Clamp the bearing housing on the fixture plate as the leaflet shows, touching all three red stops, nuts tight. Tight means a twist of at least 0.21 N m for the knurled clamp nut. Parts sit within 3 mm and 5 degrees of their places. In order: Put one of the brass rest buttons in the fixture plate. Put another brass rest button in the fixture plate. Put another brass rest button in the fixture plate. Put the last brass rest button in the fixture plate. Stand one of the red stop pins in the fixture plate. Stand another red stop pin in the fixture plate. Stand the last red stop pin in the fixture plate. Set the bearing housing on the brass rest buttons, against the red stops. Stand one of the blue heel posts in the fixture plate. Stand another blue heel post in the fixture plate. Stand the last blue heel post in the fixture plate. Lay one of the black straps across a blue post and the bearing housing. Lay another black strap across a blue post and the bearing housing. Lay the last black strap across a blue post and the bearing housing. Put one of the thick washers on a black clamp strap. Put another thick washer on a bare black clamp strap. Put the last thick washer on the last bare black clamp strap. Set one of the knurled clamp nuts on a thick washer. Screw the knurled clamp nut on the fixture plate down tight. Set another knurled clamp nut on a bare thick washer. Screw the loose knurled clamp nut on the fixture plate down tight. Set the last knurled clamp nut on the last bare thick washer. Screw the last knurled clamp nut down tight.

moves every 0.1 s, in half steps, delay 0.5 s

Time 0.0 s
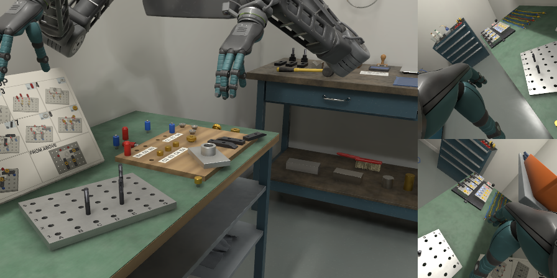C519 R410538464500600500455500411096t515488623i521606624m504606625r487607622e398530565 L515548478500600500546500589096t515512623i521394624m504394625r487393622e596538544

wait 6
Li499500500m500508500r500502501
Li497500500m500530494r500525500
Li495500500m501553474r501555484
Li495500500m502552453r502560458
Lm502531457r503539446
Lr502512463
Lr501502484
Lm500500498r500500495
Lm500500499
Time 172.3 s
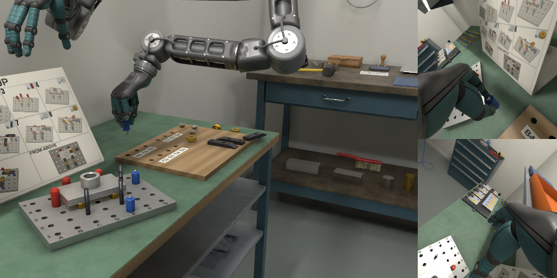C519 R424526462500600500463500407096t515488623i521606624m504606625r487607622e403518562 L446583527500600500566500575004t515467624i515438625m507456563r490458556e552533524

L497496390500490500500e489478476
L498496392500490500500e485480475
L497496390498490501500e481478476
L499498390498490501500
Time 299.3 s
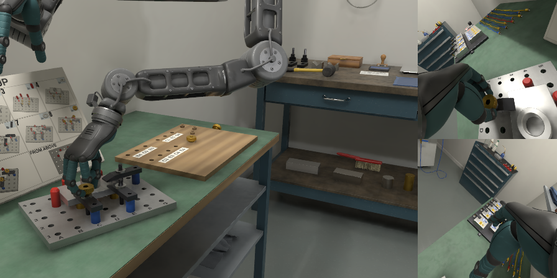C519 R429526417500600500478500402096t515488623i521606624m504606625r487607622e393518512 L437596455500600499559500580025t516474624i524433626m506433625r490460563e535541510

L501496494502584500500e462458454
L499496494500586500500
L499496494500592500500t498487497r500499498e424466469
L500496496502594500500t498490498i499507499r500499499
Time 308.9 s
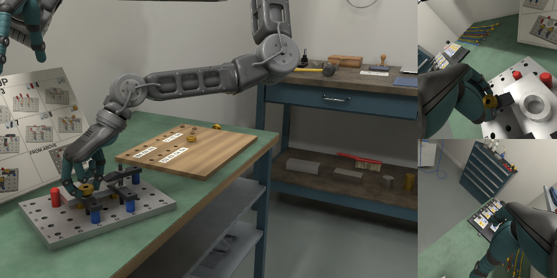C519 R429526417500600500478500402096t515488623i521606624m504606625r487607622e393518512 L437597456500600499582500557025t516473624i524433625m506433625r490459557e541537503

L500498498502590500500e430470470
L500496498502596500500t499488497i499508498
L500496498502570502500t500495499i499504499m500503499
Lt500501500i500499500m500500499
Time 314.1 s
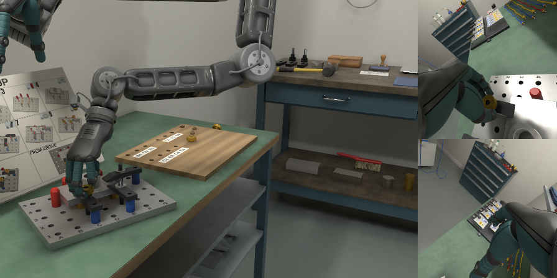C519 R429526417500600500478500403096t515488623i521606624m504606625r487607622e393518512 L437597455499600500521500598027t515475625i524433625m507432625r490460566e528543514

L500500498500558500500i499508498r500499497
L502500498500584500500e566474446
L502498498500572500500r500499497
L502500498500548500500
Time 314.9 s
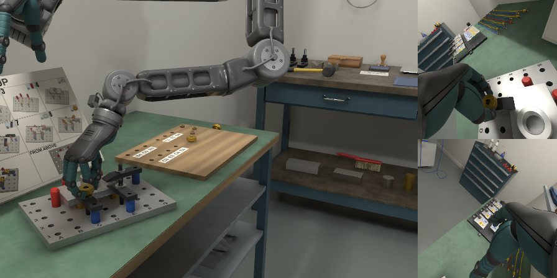C519 R429526417500600500478500403096t515488623i521606624m504606625r487607622e393518512 L437597455500600499562500578024t515473624i524434625m506434625r490459559e538539506

L501500496500542498500t499493498i499504499m500502499
L501500496502560500500t498495499i499503499r500500501
L501500496502576500500t498496499i500502499m501501500r500501502
L501498496502582500500t499497499r500501504
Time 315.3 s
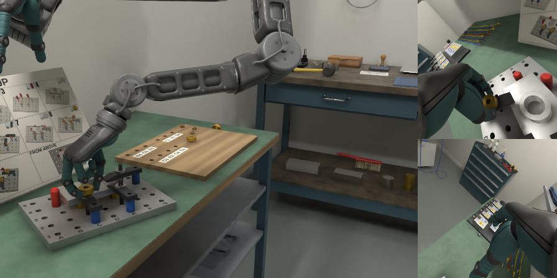C519 R429526417500600500478500403096t515488623i521606624m504606625r487607622e393518512 L437597456499600500578501562024t515473624i524434626m506434625r490458556e541536502

L501498496500582500500t498496499i500503499r500501503
L501498496500582500500t499493499i499505499m500503499
L500500500502588500500t500491498i498508498m500504498r500500499e432470472
L500500502502596500500i498509498m499505498r500499498
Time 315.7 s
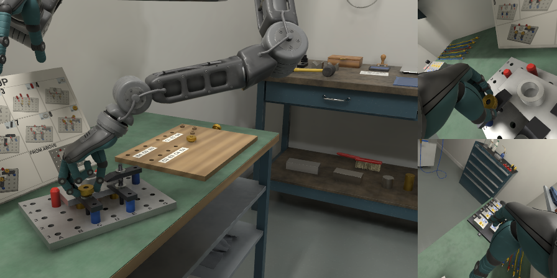C519 R429526417500600500478500403096t515488623i521606624m504606625r487607622e393518512 L437597456500600500595500530026t515474624i524433626m506433625r490457556e543530494

L502498502502578500500t501496499i499505499m500502499r500500499
L502498502t500501500i501500500m500500501r500500501
L504498500500488498500t500503500i501497500m501497500
L504500500500442498500t501504500i501495500m500495500e564508500
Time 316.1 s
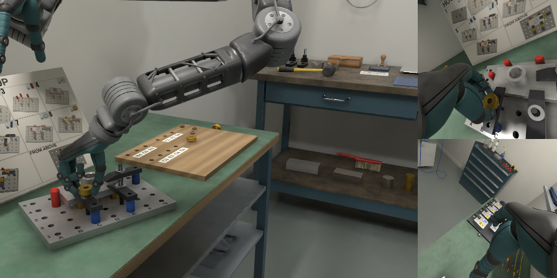C519 R429526417500600500478500403096t515488623i521606624m504606625r487607622e393518512 L437597455500600499596500471025t513472624i524431626m507433626r490458559e537522485

L504502500500416498500t501505500i500495500m500495500
L502502502500410500500m500497500e579524518
L497500504498412502500i500499500m500498500r500501501e560546545
L497500504498416502500i499501500r500501504e542558561
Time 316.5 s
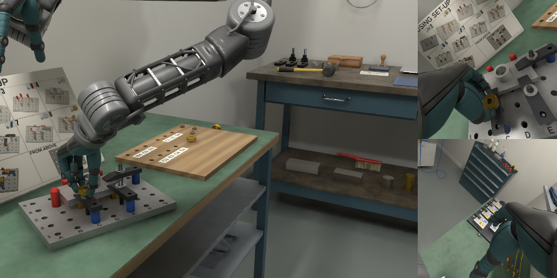C519 R429526417500600500478500403096t515488623i521606624m504606625r487607622e393518512 L437597455500600500578500438027t513473624i525430626m507432626r490458559e525518482

L498500502498416502500t501501501r500501505
L500502500498418500500r500501505
L500502502500412500500
L499502504500404500500t501500500
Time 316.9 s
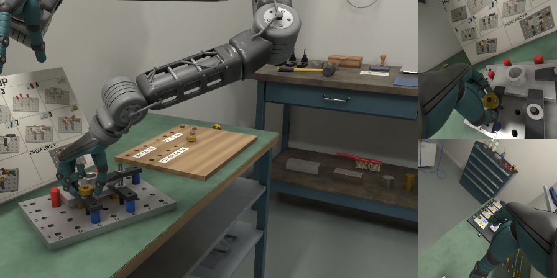C519 R429526417500600500478500402096t515488623i521606624m504606625r487607622e393518512 L437597455501600500599499487036t514478624i525426626m507428626r490458559e537521483

L499502504498396500500t501494500i500506500m500506500r500500501
L498500502498388498500
L498500502498406498500i500506500m500506500
L498500502498450498500t500494499i500503499m500503499
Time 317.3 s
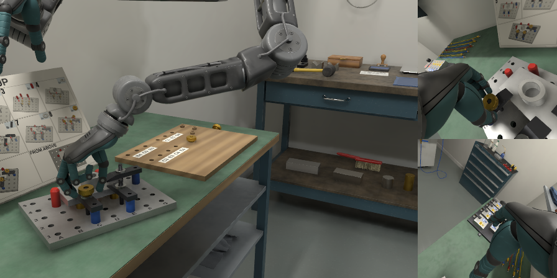C519 R429526417500600500478500402096t515488623i521606624m504606625r487607622e393518512 L437597455500600500589500545037t514479625i524427626m507427626r490460565e543532495

L500502500498508498500t501490497i499505498m499504498r500500497
L502502498500564498500t501489497m499505498e553484459
L502500498502598500500t501491498m500503499r500500497
L501498496502606500500t500489497i500506499m500505498r500500497
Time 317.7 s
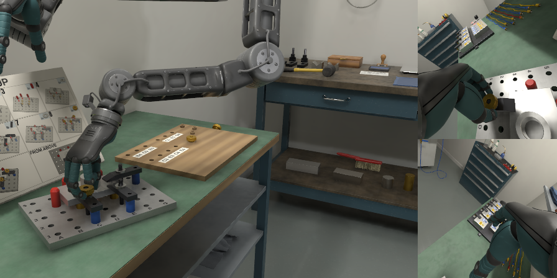C519 R429526417500600500478500402096t515488623i521606624m504606625r487607622e393518512 L437597455499600501534500594028t515475625i524431626m507432626r490460566e533542512

L501498496502602500500t499486496i499507499m500506498
L501498496502594502500t499485496i499508499r500500497
L501498496502590502500t498485496i499508498m500506498r500499497
L501496494500586502500t498487496i499507498
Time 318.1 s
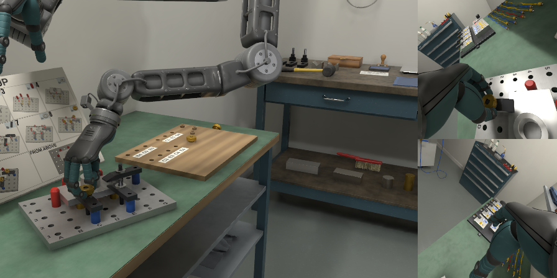C519 R429526417500600500478500402096t515488623i521606624m504606625r487607622e393518512 L437597455500600500558500582025t517473624i523433625m506433625r490460563e536541509

L499496494500584500500t498489497i499506498m500505498r500499497
L499496494502582500500t497490498m500504499e454462457
L499496494502588500500t497491498r500499498
L500496496502596502500t497490498e416464470
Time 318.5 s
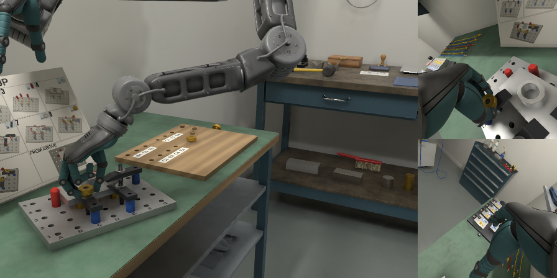C519 R429526417500600500478500403096t515488623i521606624m504606625r487607622e393518512 L437598456500600500594500534024t517472624i524433626m506433625r490460560e543533497

L500494496502584502500t498494498i499504499m500503499
L500494496500546500500t501499500i500501500m500501500r500500501
L500496498500500500500t501502500i500499500m500499500r500501501
L500496496500452500500t501504500i500497500m500497500
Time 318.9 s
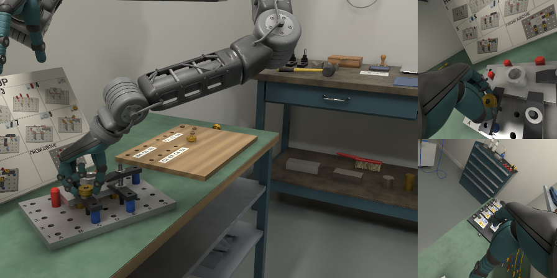C519 R429526417500600500478500403096t515488623i521606624m504606625r487607622e393518512 L437598456501600500597499475024t517472624i524432625m506433625r490458557e538524486

L502500498500420500500t500505500i500496500m500496500
L502502502500412500500e578530527
L500502504500414500500e561536537
L498500502500416502500
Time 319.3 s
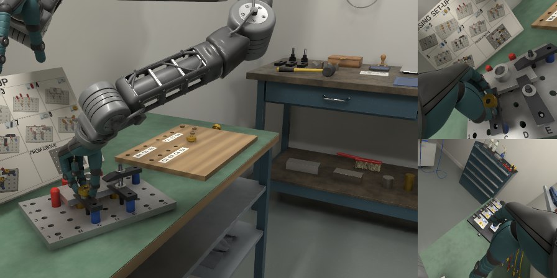C519 R429526417500600500478500403096t515488623i521606624m504606625r487607622e393518512 L437598455500600500578500437027t517473624i524431626m506432626r490458557e525519482

L498500502498418502500t499501500i500501500r500501504
L500500502498420500500t499501500r500501506
L497502504500416500500t499501500
L498502502500406500500r500500505
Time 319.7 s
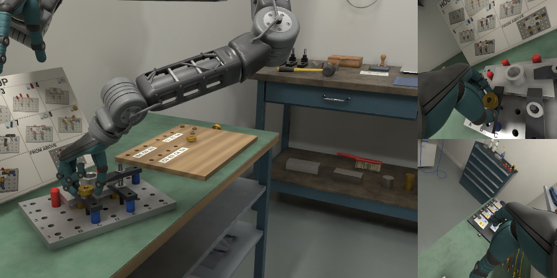C519 R429526417500600500478500402096t515488623i521606624m504606625r487607622e393518512 L437598455501600500599499483035t517477624i524427626m506428626r490459557e536522485

L498502502498396498500t499495500i500506500m501506500r500500504
L498502502498390498500
L498502502498396498500t500495500r500500501
L500502502498434498500t500496499i499502499m500502499
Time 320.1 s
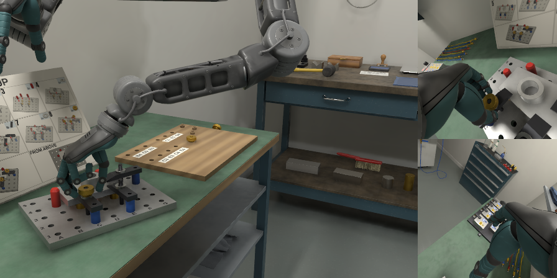C519 R429526417500600500478500402096t515488623i521606624m504606625r487607622e393518512 L437597455500600500588500548035t516478624i524428626m506428626r490460562e543532496

Lt502490498i499504499m499505498r500500497
L504502500500496498500t502486496i499506498m499508496
Lr500500497
Lt501486496i499507498r500500497
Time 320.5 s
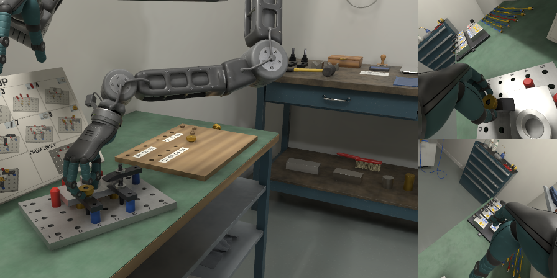C519 R429526417500600500478500403096t515488623i521606624m504606625r487607622e393518512 L437597455499600500540500592028t514475625i524432626m507432626r490460566e535541509

L502500500500502500500t501486496i499508498m500508497
L502500498500514500500m500507498r500500497
L502500498502554500500r500499497
L502500498502590500500
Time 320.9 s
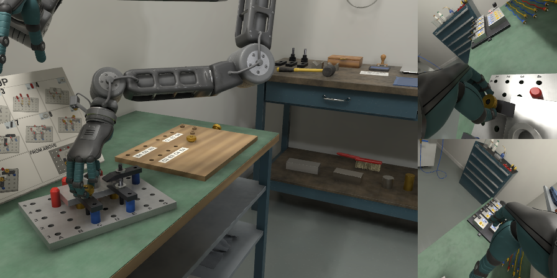C519 R429526417500600500478500403096t515488623i521606624m504606625r487607622e393518512 L437597455499600500521501598024t515473624i524433625m506433625r490460564e528543515

L502498498500604500500r500499497e571458425
L502498498500602500500
L501498496502596500500t499485496r500499498
L501498496502588502500
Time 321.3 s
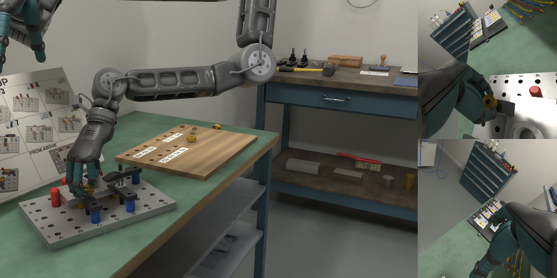C519 R429526417500600500478500402096t515488623i521606624m504606625r487607622e393518512 L437597455500600500529500596024t516473624i524434625m506434625r490460560e529543514

L501498496502584502500
L501496496502582500500t497486496r500499499
L501496494502582500500
L500496496502584500500t496488497i498508498
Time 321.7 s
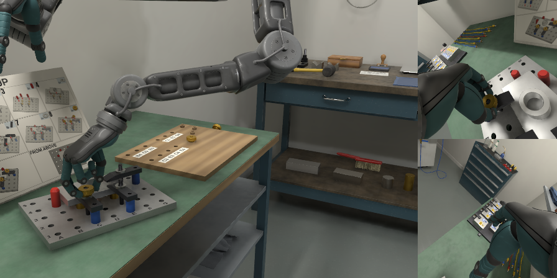C519 R429526417500600500478500403096t515488623i521606624m504606625r487607622e393518512 L437598456501600499585500553024t517473624i524434625m506434625r490458557e541536501

L500496496502592500500e424468471
L500496498500594500500t496491498i499507499m500505499
L502500498500480500500t498496499i500503499m500502499e519508508
L502502504t502502500i501501500m500499500
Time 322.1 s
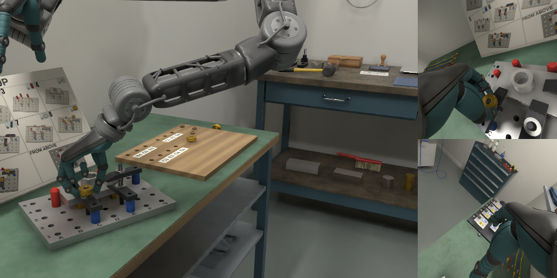C519 R429526417500600500478500403096t515488623i521606624m504606625r487607622e393518512 L437598456501600500600499495024t518472624i524433625m506434625r490457556e541525487

Lt502503500i500498500m500494501
Lt503505500i500497500m500495500
Lt501504500
Lm500497500r500500501
